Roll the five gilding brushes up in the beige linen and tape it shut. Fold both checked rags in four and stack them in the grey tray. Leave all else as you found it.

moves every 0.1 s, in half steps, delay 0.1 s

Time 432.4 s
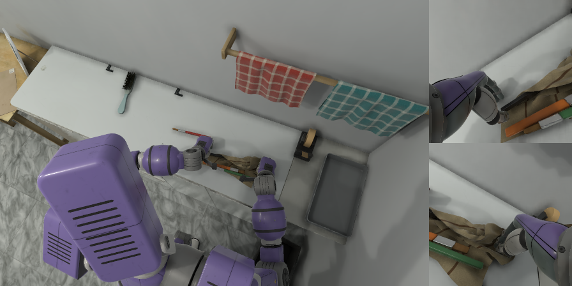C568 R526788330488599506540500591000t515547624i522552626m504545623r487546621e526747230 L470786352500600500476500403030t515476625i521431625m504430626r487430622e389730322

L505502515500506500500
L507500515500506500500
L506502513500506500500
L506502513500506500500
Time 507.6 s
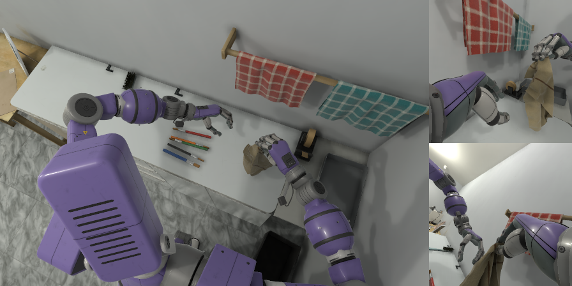C568 R521715332449556565477418552000t515542625i522551626m505548627r487547621e567694220 L490739358550576458417526450035t515478625i521429626m504429625r488428622e391668343

hold
hold
hold
hold
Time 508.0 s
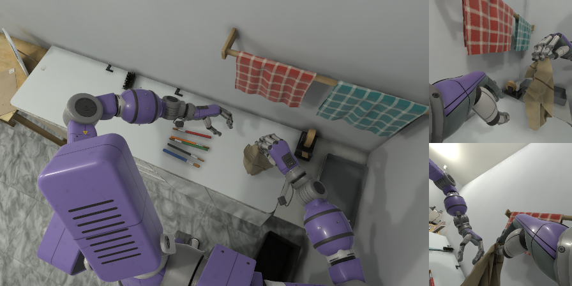C568 R521715333449556565477418552000t515542625i522551626m505548627r487547621e567694220 L490739358550576458418526450035t515478625i521429626m504429625r488428622e391668343

hold
hold
hold
L508500497498502500500
L517500493
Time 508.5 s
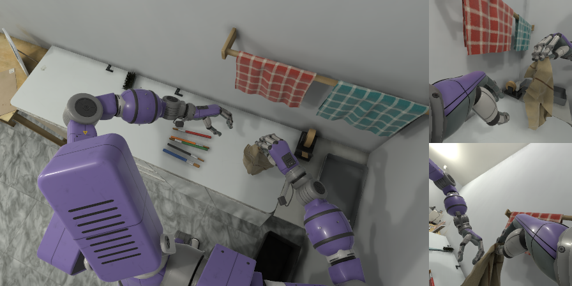C568 R521715333449556565477418552000t515542625i522551626m505548627r487547621e567694220 L490739358550576458417526450035t515478625i521429626m504429625r488428622e391668343

L528500487498504500500
L534500484498504500500
L536500484498504500500
L536500486496506503500
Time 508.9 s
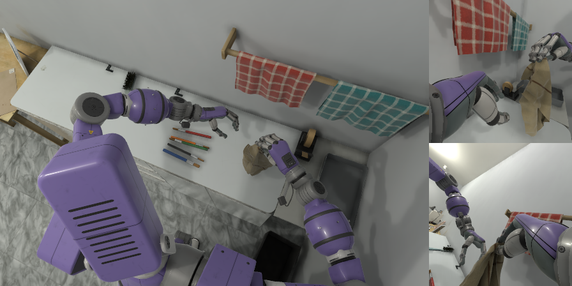C568 R521715333449556565477418552000t515542625i522551626m505548627r487547621e567694220 L497739355548575455416525452035t515478625i521429626m504429625r488428622e396668343

L538502483496506503500
L538502483496506501500
L535502482496508501500e531512501
L533502480496508501500e528512499
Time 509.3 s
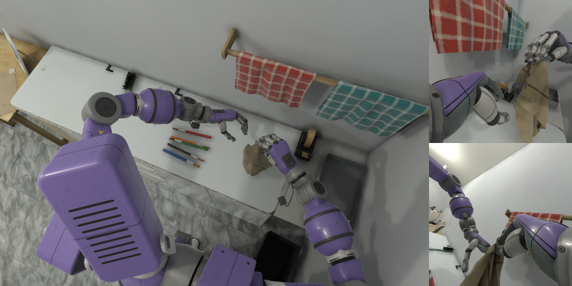C568 R521715333449556565477418552000t515542625i522551626m505548627r487547621e567694220 L505739351545575450413522456035t515478625i521429626m504429625r488428622e405668343

L528504475496508499500e528510499
L523502470496508499500
L520506466496504501500
L519500468
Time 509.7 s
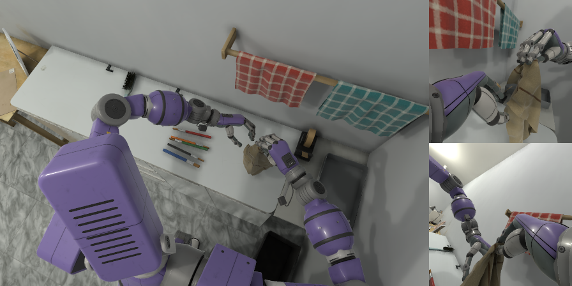C568 R521715333449556565477418552000t515542625i522551626m505548627r487547621e567694220 L511740344541573445411521460035t515478625i521429626m504429625r488428622e412670343

L511502472
L506500479
L502500489
hold
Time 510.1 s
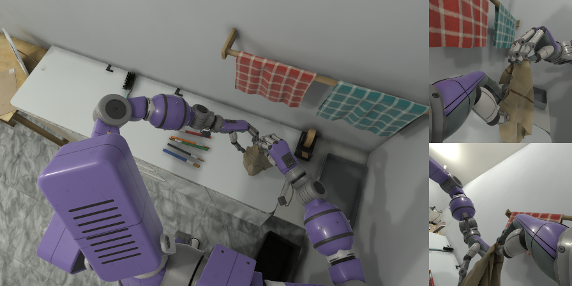C568 R521715332449556565477418552000t515542625i522551626m505548627r487547621e567694220 L513740339542573445411521460035t515478625i521429626m504429625r488428622e412671343

hold
L500500500
hold
hold
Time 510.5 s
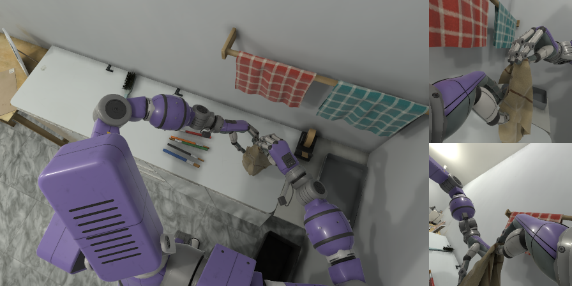C568 R521715333449556565477418552000t515542625i522551626m505548627r487547621e567694220 L513740339542573445411521460035t515478625i521429626m504429625r488428622e412671343

hold
hold
hold
hold
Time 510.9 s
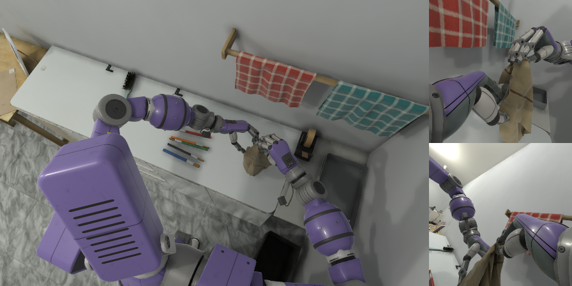C568 R521715333449556565477418552000t515542625i522551626m505548627r487547621e567694220 L513740339542573445411521460035t515478625i521429626m504429625r488428622e412671343

hold
hold
hold
hold
hold
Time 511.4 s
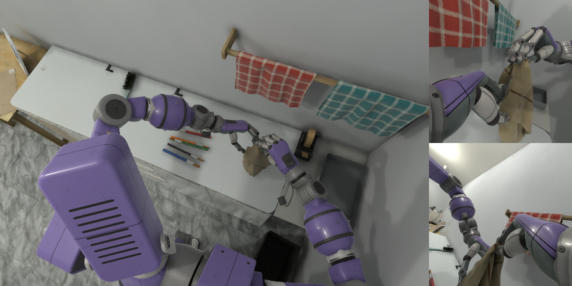C568 R521715333449556565477418552000t515542625i522551626m505548627r487547621e567694220 L513740339542573445411521460035t515478625i521429626m504429625r488428622e412671343

hold
hold
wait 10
L502500498t500498500i500502500r500501500
L505500495t500494500i500506500m500504501r500505500
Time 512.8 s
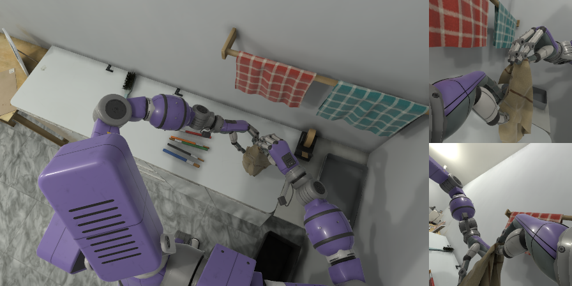C568 R521715333449556565477418552000t515542625i522551626m505548627r487547621e567694220 L513740339542573445411521460035t515478625i521429626m504429625r488428622e412671343

L505500495
L505500495t500495500i500506500m500505500r500505500
L505500495t500495500i500506500m500506500r500505500
L505500495t500495500i500506500m500506500r500505500
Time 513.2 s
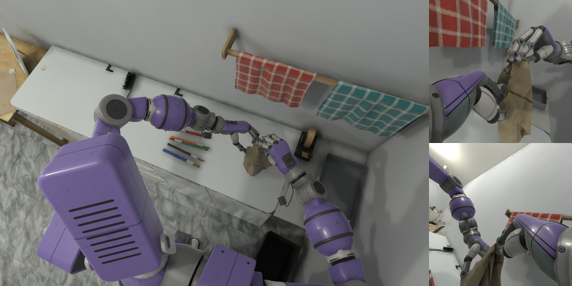C568 R521715333449556565477418552000t515542625i522551626m505548627r487547621e567694220 L514740338542573445411521460024t515472625i521435626m504433626r488433622e412671343

Lt500495500i500506500m500505500r500505500
Lt500495500i500506500m500506500r500505500
Lt500495500i500506500m500506500r500505500
Lt500495500i500507500m500506500r500505500
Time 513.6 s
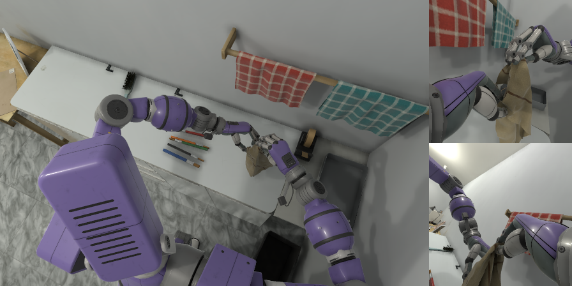C568 R521715333449556565477418552000t515542625i522551626m505548627r487547621e567694220 L515740338541573445411521460009t515466625i521443626m504441626r488440622e413671343

Lt500495500i500507500m500506500r500505500
Lt500495500i500507499m500506500r500505500
Lt500494499i500506498m500506499r500505500
Lt500492499m500506499r500505500
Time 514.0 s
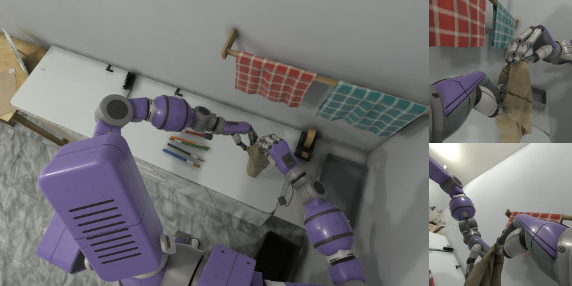C568 R521715333449556565477418552000t515542625i522551626m505548627r487547621e567694220 L515740338542573445411521460000t515462625i521449626m504448626r488446622e413671343

Lt500494499i499503499m500501499r500506500
Lt501490497i499506498m500502499
Lt502485495i499510497m501504498
Lt502482493i499513495m501505497
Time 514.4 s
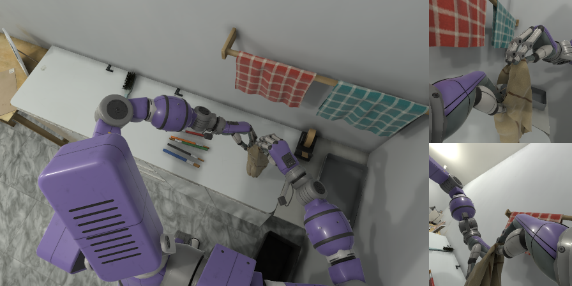C568 R521715333449556565477418552000t515542625i522551626m505548627r487547621e567694220 L515740338542573445411521460000t514461626i521448626m504449626r487452622e413671343

hold
Lt502481493m500505498
Lm500505498
hold
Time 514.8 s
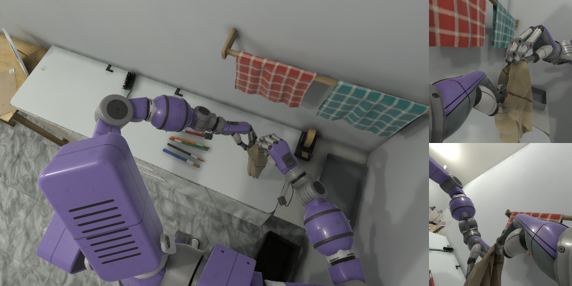C568 R521715333449556565477418552000t515542625i522551626m505548627r487547621e567694220 L515740338542573445411521460000t515462625i523450626m504451625r488453622e413671343

hold
R500500500500504500500 L492500503504496499500
R498500500498508500500 L483498507508492497500
R496500503498510498500 L471496511511488496500
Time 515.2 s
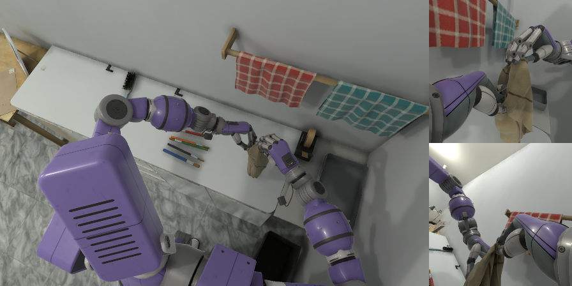C568 R521715333450556566478418553000t515542625i522551626m505548627r487547621e567695219 L514740338543574448412522458000t515462625i523450626m504451625r488453622e409672344

R499498504498514498500 L464494514515484495500
R499498504498516500500 L462492515517482495500
R499500504498516498500 L462488515517480495500
R497500505496516499500 L466488512515480495500
